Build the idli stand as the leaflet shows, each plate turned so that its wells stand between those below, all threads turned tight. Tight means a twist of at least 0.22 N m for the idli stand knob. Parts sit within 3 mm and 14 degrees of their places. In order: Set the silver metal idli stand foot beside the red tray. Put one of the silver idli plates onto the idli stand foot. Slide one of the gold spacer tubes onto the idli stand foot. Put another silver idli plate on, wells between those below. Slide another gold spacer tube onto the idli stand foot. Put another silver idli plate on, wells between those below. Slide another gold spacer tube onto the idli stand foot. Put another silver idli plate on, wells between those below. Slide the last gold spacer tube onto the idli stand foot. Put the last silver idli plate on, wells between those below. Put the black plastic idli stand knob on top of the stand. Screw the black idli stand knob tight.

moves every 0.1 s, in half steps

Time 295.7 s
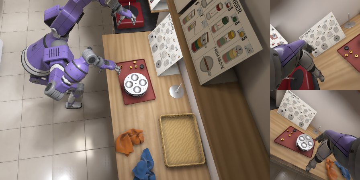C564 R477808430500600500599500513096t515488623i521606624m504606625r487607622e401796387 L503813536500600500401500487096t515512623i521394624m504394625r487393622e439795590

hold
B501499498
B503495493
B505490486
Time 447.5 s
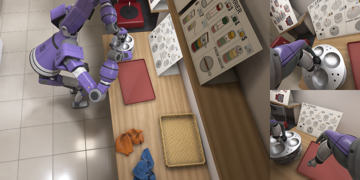C564 R503841483489591539596500527052t514501625i515592626m506544574r490540566e457843403 L497850529500600500430500428018t516477624i515431626m506457574r490460566e456793581

L500506500501508498500t500492499i501509498m500500498r500500499e497498503
L500506500500544500500t501484496i502516495m500500497r500500497e484498534
L500504500500584500500t502480494i503521493m500500497
L500502500500602500500m500500497r500500497
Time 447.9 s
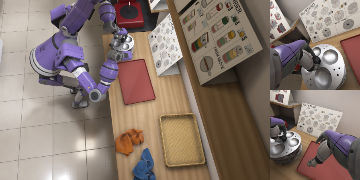C564 R503841483489591539596500527052t514501625i515592626m506544574r490540566e457843403 L497851529500600500411500455015t516475624i515433625m506457572r490460564e453793589

L500502500500608500500t501480494i503521493m500500497r500500497e459534591
L500502500499608502500m500500497r500500497
L498502499499606502500m500500497r500500497
L500502500497600500500e473544551
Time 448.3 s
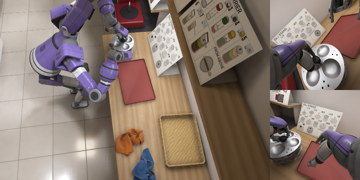C564 R503841483489591539596500527052t514501625i515592626m506544574r490540566e457843403 L497851528500600501405499532014t516475624i515433625m507457568r490460560e445802606

L499502502497596500500m500500497r500499497
L499502502499594502500
L500502500499594502500m500500497r500499498e518560500
L500502500499594502500
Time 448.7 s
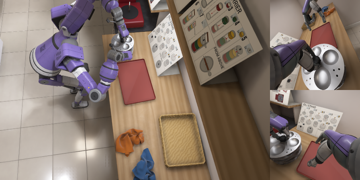C564 R503841482489591539596500527052t514501625i515592626m506544574r490540566e457843403 L497851528500600500450500586014t516474624i515433625m507457565r490459557e444812610

L500502500500600500500t500480495i504522493m500499498r500499499
L500502500502604501500
L499502502502608501500
L499502502502608501500m500499499r500499499e553502416
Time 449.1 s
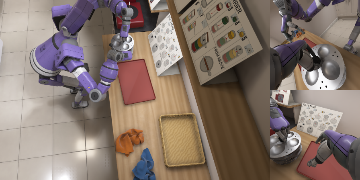C564 R503841483489591539596500527052t514501625i515592626m506544574r490540566e458843403 L497851528500600500525500597015t515474624i516433625m507456563r490458556e455821599

L500502500502606501500
L500502500502586501500t501489498i501513497e538488417
L500500500500546500500t500499500i500501500m500501501r500501501
L500498500501514498500t500501500i500499500
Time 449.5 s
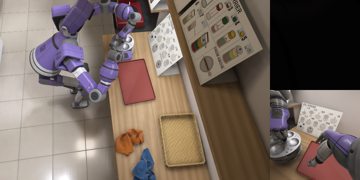C564 R503841482489591539596500527052t514501625i515592626m506544574r490540566e457843403 L497851528500600499575501566016t515475624i515433625m507455562r490457556e462819584

Lt500501500i501498500
L500496500t500502500i501498500
Lt500502500
L500498500500480500500t500506500i500494500m500500503r500501503
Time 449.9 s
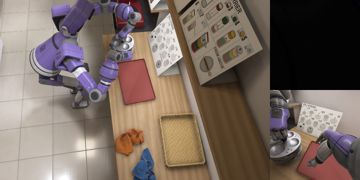C564 R503841483489591539596500527052t514501625i515592626m506544574r490540566e457843403 L497850528500600500575500566020t515478625i516430626m507456563r490458557e462819584

L500500500500438500500i499494500m500500506r500501505
L500500503500404500500m500500506r500501506e458500587
L500498503500394500500m500500506r500501506
L500498500498394499500m500500505e446484580
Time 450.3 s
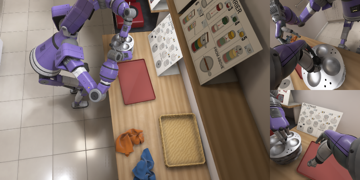C564 R503841483489591539596500527052t514501625i515592626m506544574r490540566e457843403 L497850529500600501524499597027t515483625i515424626m507456570r490460563e454818599

L501498498497394500500r500500503
L500498500497396500500
L500498500498398499500m500500501e459450533
L498498499498402499500
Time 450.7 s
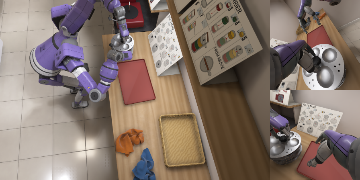C564 R503841483489591539596500527052t514501625i515592626m506544574r490540566e457843403 L497850528499600501449499586028t515483625i515424626m507456574r490460566e445811609

L498498499497402497500
L500498500498402499500
L500500500500400500500e515448460
L501500498500396500500
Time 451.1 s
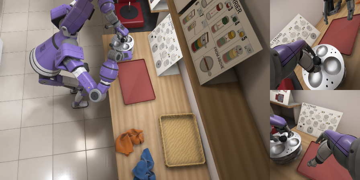C564 R503841483489591539596500527052t514501625i515592626m506544574r490540566e457843403 L497850529499600500404499529028t515483625i515424626m507456574r490460566e444800606

L501498498501392498500e536448420
L500498500501392498500
L500500500500392500500e538468406
L500500500502400501500
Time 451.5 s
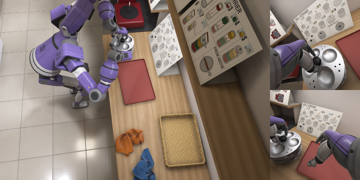C564 R503841483489591539596500527052t514501625i515592626m506544574r490540566e457843403 L497850529500600499412500452028t515483625i515424626m507456574r490460566e452791588

L498500499503436500500
L498500499502478501500
hold
hold
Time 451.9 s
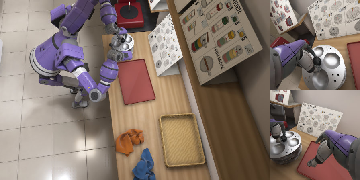C564 R502841483489591539596500527052t514501625i515592626m506544574r490540566e457843403 L497850529500600500430500429028t515483625i515424626m507456574r490460566e454790581

hold
hold
hold
L499502502t500497500i500504500
L498504499t500495500i500506500
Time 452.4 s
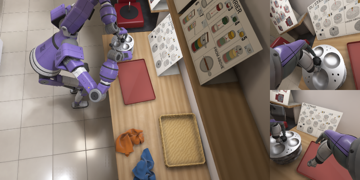C564 R503841483489591539596500527052t514501625i515592626m506544574r490540566e457843403 L497850529500600500429500429027t515482625i515424626m507456574r490460566e454790581

Lt500495500i500506500
L500502500t500495500i500506500
Lt500496500i500506500
Lt500495500i500506500
